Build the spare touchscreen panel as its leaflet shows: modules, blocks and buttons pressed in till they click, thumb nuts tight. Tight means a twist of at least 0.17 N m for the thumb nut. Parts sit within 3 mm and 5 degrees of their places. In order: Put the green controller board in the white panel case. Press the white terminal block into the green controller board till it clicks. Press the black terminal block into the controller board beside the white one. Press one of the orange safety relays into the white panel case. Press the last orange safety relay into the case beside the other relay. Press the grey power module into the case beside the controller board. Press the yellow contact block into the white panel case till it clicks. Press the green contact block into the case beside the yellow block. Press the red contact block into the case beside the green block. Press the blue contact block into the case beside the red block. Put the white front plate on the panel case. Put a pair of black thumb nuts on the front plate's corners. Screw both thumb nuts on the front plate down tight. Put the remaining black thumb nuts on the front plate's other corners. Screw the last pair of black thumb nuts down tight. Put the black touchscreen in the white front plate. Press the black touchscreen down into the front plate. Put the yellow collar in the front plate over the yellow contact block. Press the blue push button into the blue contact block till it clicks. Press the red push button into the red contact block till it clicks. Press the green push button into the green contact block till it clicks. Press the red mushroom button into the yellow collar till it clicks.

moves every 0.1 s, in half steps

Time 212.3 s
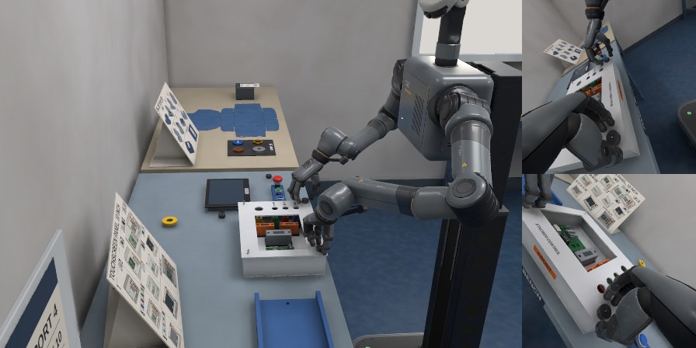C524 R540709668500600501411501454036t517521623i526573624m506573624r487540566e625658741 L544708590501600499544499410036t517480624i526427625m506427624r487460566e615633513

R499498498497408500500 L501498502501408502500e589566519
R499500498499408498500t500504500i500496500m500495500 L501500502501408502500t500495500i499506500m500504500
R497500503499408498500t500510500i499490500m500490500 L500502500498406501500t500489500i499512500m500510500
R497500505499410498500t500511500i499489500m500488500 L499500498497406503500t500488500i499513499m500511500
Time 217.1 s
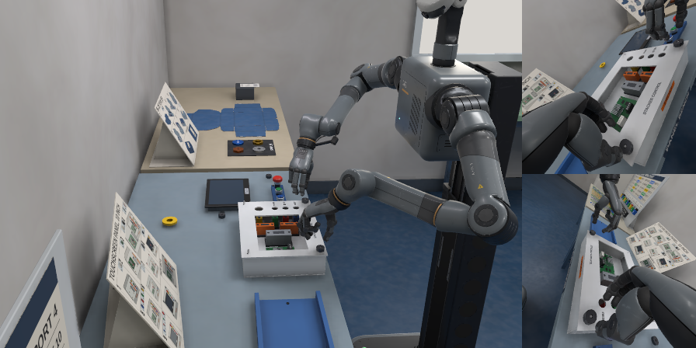C524 R536701667499600500459500409034t517521624i526572625m506572624r487540567e596627757 L540699590499600500591501458034t517478624i526428625m506428625r487460567e629650521

B548500500
B556500500
B560500500
B561500501
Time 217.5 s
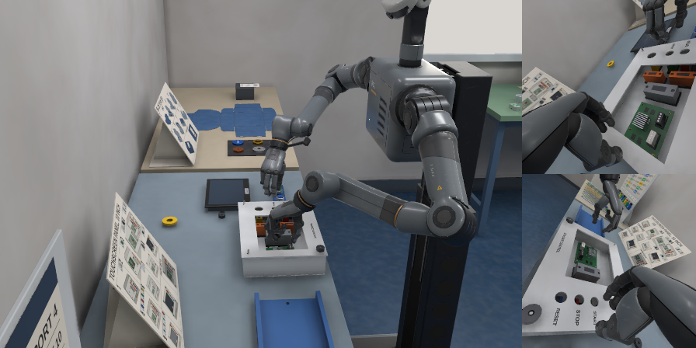C524 R511701666500600500459500409034t517521624i526572625m506572624r487540567e573627755 L515700588500600500591500458034t517478624i526428625m506428625r487460567e605650519

B559500501
B554500500
B545500500
B535500500
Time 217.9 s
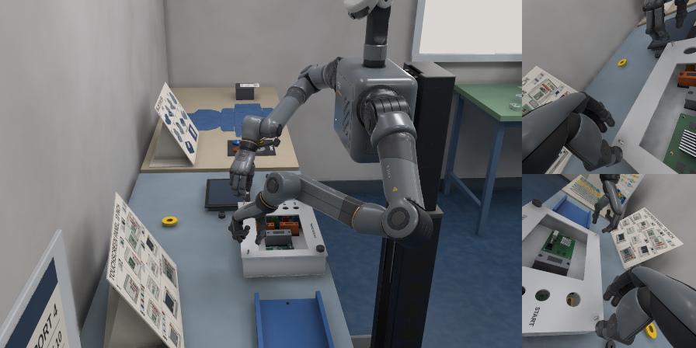C524 R486702664500600500459500409034t517521624i526572625m506572624r487540567e549627753 L490700587500600500591500458034t517478624i526428625m506428625r487460567e582650518

B523500500
B510500500
hold
hold
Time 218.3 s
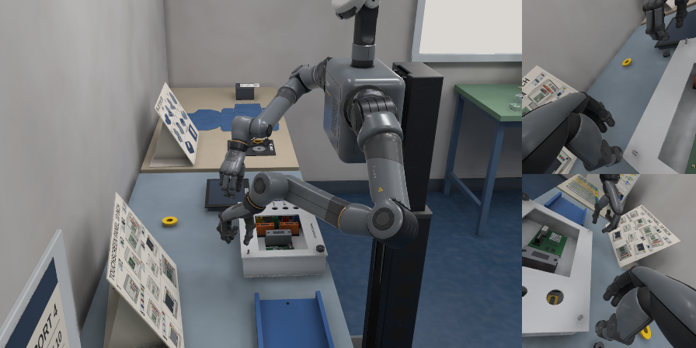C524 R481701663500600500459500409034t517521624i526572625m506572624r487540567e542627753 L485700586500600500591500458034t517478624i526428625m506428625r487460567e576650517

hold
hold
hold
hold
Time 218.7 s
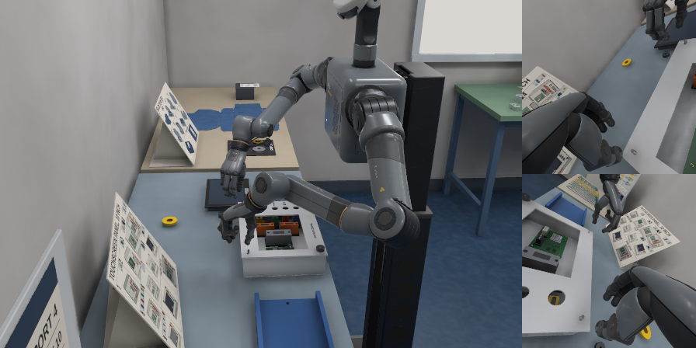C524 R481701663500600500459500409034t517521624i526572625m506572624r487540567e543627753 L485700586500600500591500458034t517478624i526428625m506428625r487460567e576650517

L503498500
hold
hold
R504504517500514500500t500498500i500502500m500502500 L494500524t500502500i500498500m500498500
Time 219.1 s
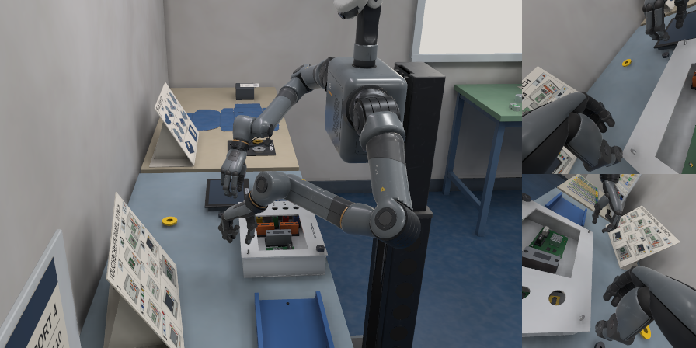C524 R481701663500600500459500409034t517521624i526572625m506572624r487540567e543627753 L485699586500600500591500458034t517478624i526428625m506428625r487460567e576650517

R511508538500528500500t500497500i500504500m500503500 L487500553t500504500i500496500m500497500
R519510557500544500500t500497500 L484498584
R524512572500556500500 L481498605t500502500
R526514578498562501500 L476498614500502500500
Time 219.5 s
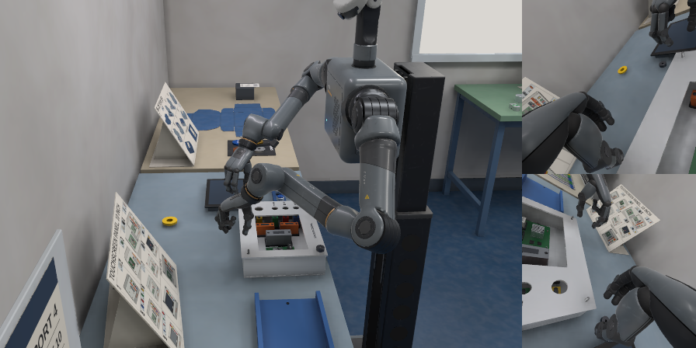C524 R485703675500600500432500426040t517518624i526576625m506575624r487540567e556624756 L482700603500600500591500459041t517482624i526424625m506425625r487460567e566661528

R526516578498562501500e605516498 L476498614
R526516578500562500500 L476500611
R524516579502564499500 L476500611501502502500
R524516579501564502500 L477498613
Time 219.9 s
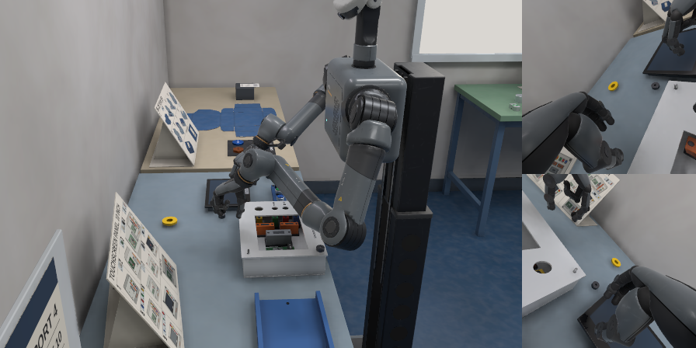C524 R490706692501600499406500466041t517518624i526576625m506575624r487540567e579629754 L476700628500600500591500458041t517482624i526424625m506425625r487460567e550670546

R526516580501564502500 L477498613
R527516582502564499500 L477498613498502501500
R526516580502562499500 L477500613e432482578
R526518580503564500500 L476504611e430470572
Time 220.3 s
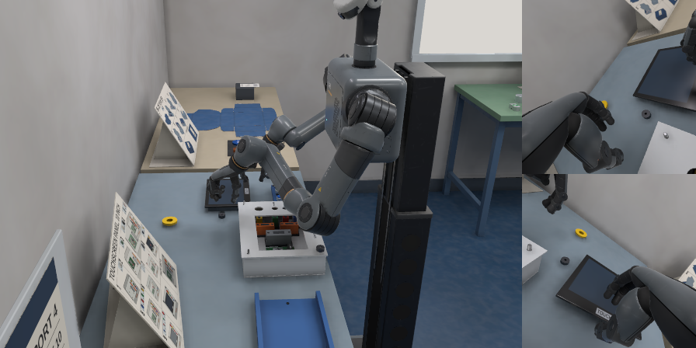C524 R496709710500600499401500513041t517518624i526576625m506575624r487540567e598636744 L471700653500600499590500457041t517482624i526424625m506425625r487460567e536670566

R524518579503564500500 L475514604e449476576
R526516578500564500500 L480546585
R526514578500562500500 L488576560
R526516578502564499500e514536457 L494578531
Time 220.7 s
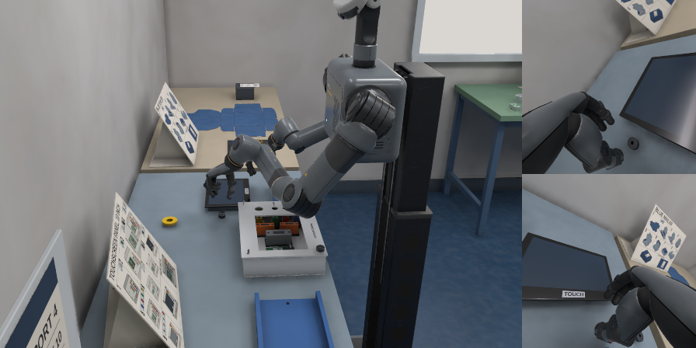C524 R501713728500600499418500558041t517518624i526576625m506575624r487540567e607644733 L466709673500600499590499457041t517482624i526424625m506425625r487460567e529666582

R525516576502564499500e505536462 L498562507
R525516576500562500500e498538463 L499536496
R525516576500564500500e490540466 L499512496503502500500
R525516576502564499500
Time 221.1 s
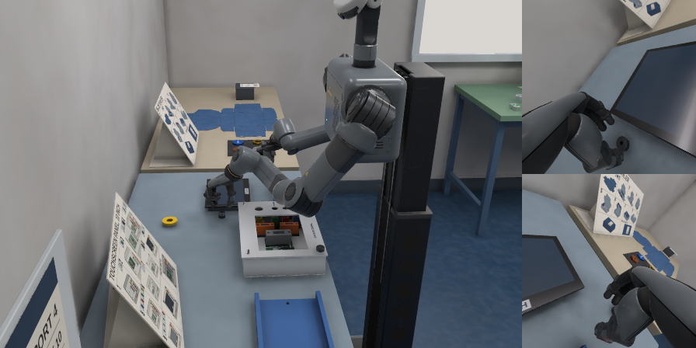C524 R507716745499600500455500589041t517518624i526576625m506575624r487540567e607652725 L466718674500600500590500456041t517482624i526424625m506425625r487460567e530666583

R523516574502560499500
R519512560499550498500
R513510541499536498500
R507506520502520499500
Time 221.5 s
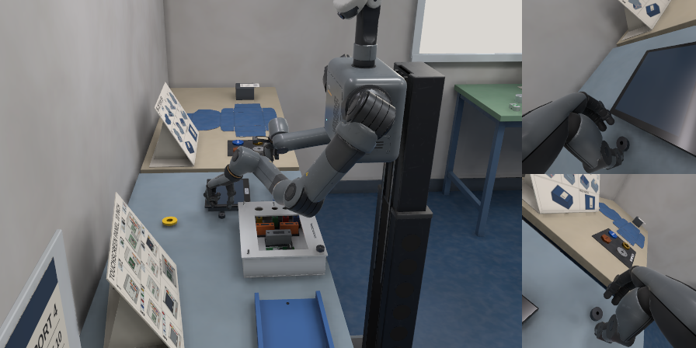C524 R511718758500600500491500600041t517518624i526576625m506575624r487540567e603659721 L466718674500600500590500456041t517482624i526424625m506425625r487460567e530666583

hold
R499500498500500500500
hold
R500502500 L500504500
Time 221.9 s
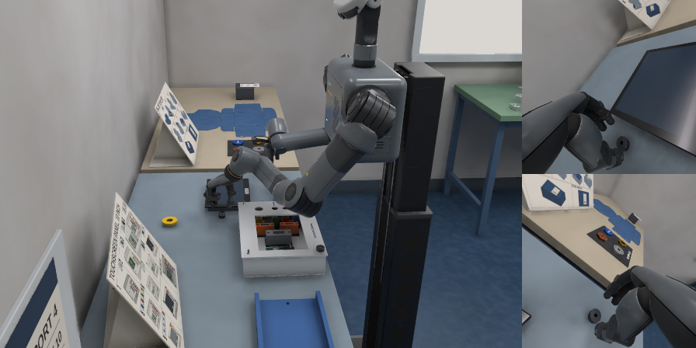C524 R512719759500600500494500600041t517518624i526576625m506575624r487540567e602660720 L466718674500600500590500456041t517482624i526424625m506425625r487460567e530667583

R500514500 L500516500
R500528500e494502502 L500528500
R497536500e493504504 L499534498
R497534500t500504500i500497500m500498500 L499532498t500497500i500504500m500504500
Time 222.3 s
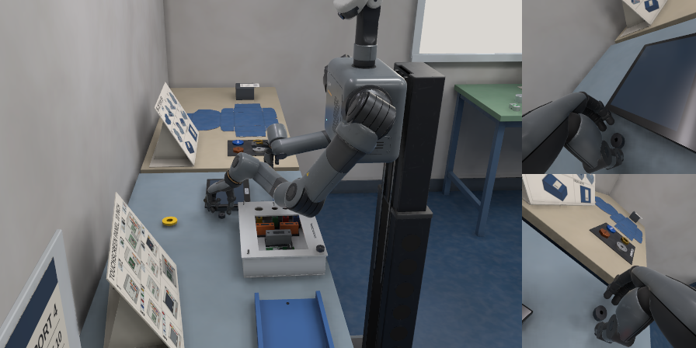C524 R511725759500600500494500600040t517518624i526576625m506575624r487540567e601660720 L466724674500600500590500456041t517482624i526424625m506425625r487460567e531667584

R500526500t500510500i499492500m500492500 L499526498t500491500i499510500m500509500
R500518500t500512500i499488500m500488500 L502520499t500488500i499512500m500512500
R500510500t500504499i500498500m500499500 L502510499t501490498i500505498m500505498r500500499
Rt501516496i499492498m500494498r500500498 Lt500501500i500503500m500502500r500499500
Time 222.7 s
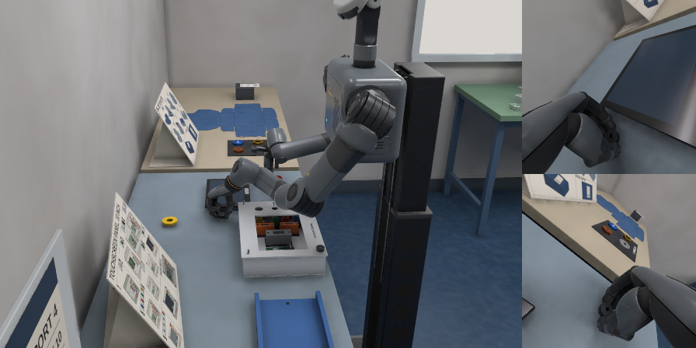C524 R511728759500600500494500600023t517528623i525567625m506568624r487540567e600661720 L466728673500600500590500456020t517471623i525434624m506435624r487460566e532667584

Rt500502500i500496500m500496500r500500501 Lt500499499i500504499m500502499
Rt501507498i500494499m500494499r500500499 Lt501490498i499509499m500507499r500500498
Rt503519493i499487496m500491497r500500498 Lt501483495i499510497m500509496r500500497
Rt503526489i499486495m500490495 L500498500t501485496m500507498
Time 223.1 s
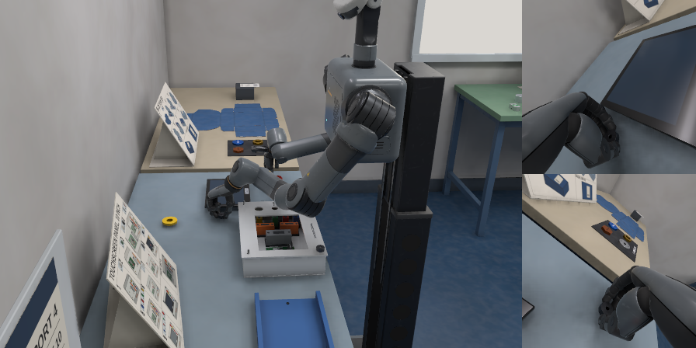C524 R511728759500600500494500600015t517532622i525565624m506562623r487540565e600661720 L466727673500600500590500456016t517470623i525438624m506438623r487460564e532667584

R500492500t502517494i499490497m500495498r500500497 L500492500t502485495m500507497r500500497
R500484500t502516495i499488497m500494498r500500497 L500484500t502484495i499509497r500500497
R500476500t503514496m500496499r500500497 L500476500
R500472500t503512496m500497499r500500497 L500472500t502486496i499508497r500500497
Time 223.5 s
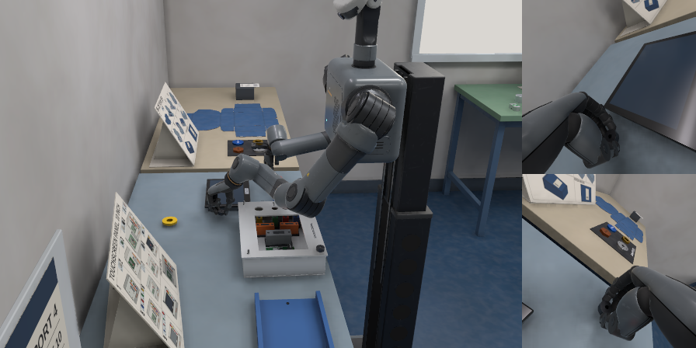C524 R511724759500600500494500600013t516534622i525566625m506560623r487540561e601661720 L466723674500600501590500456016t517470623i525438624m506438624r487459561e532667584

R500480500t503510497m500499500r500500497 L500482500t502487497i499507498m500506498
Rt502509497i499490497m500500501 L500494500t502489497m500505498r500499497
R500500500t502508498m500501500r500501498 Li500506498
Rt502507498r500501498 Lt501490497m500504498r500499498
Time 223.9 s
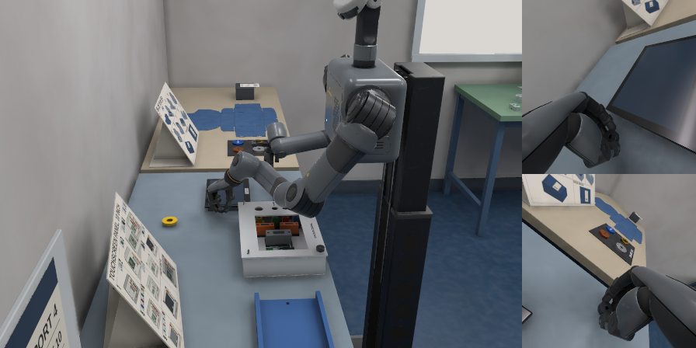C524 R511723759500600500494500600015t516532622i525566625m506562624r487541558e601660720 L466722674500600500590500456016t517470623i525437624m506438624r487459558e531667584

R497496500i499491498 Lt501491498r500499499
R490478503t502508498i499492498r500501499 Lt501492498i500505499m500504499r500499499
R478454508t502509498i499491498m500499500e486496517 Lt501491498i500506499r500499499
R466426513t502510498r500501499e473496527 Lt501490497
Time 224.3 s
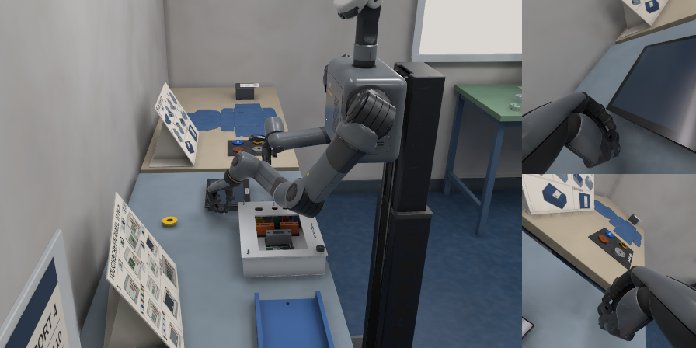C524 R508716760500600500494500600015t517532623i525566625m506562623r487542557e599660722 L466722673500600500590500456017t517471623i525437625m506438624r486457556e531667584

R456406516m500498500e462500532 Lm500504498
R451398520t502511497i499490497e452502533 Lt501491498i500505498
R453400519t502510497e445500533
R462418514t502507498i499492498m500499500e452498530 Lt501493498m500503499
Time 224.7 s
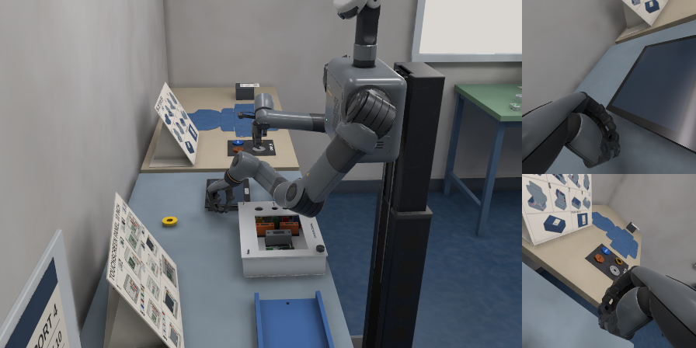C524 R497694764500600500494500600015t517532623i525565625m506561624r486542556e590660729 L466722673500600500590500456017t517471623i525438624m506438624r486457556e531667584

R474442509t502506498i499493498m500501500
R487468506t501505499 Lt501491498
R496490501 Lt501490498m500504499
Rt501503500i500495499m500499500r500500501 Lt501489497i500506498m500504498
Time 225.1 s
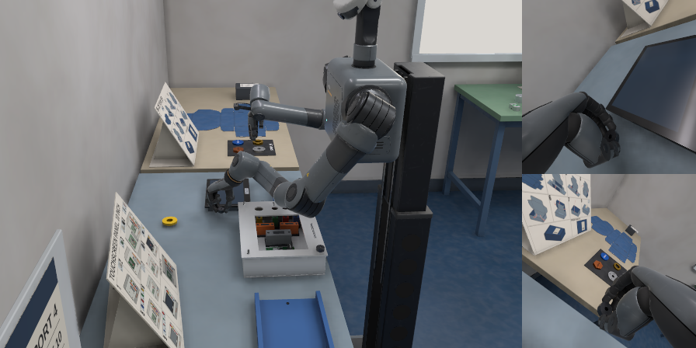C524 R495689765500600500494500600016t516531623i525565625m506562624r486542556e585660732 L466722673500600500590500456017t517470623i525437624m506438624r486457556e531667584

Rt501504499r500500502 Lt501488497i499507498m500506498
Lt501489497
R488498492500494500500r500499502
R460494474500480500500t501504499e480494514
